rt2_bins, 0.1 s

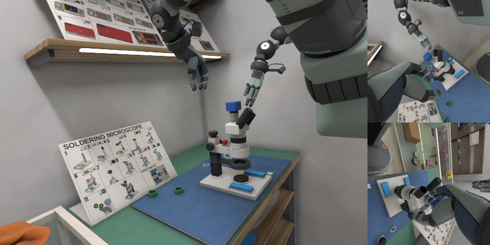R 373 -97 333, 44 -10 -89, -25 94 -23, 42, tips 12 12 104, 20 66 106, 5 67 105, -8 34 56. L 397 198 414, 0 0 -100, -8 100 0, 30, tips 12 -18 105, 20 -60 105, 5 -61 105, -9 -34 55. Base. Camera 41 677 420, 65 -74 -18, -76 -65 -11

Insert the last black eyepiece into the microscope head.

0 141 119 120 130 133 119 121 128 128 128 128 128 128 128 128 128 128 128 128 128 128 128 128 128 128 160 128 128 128 128 128 128 128 128 128 128 128 128 128 128 128
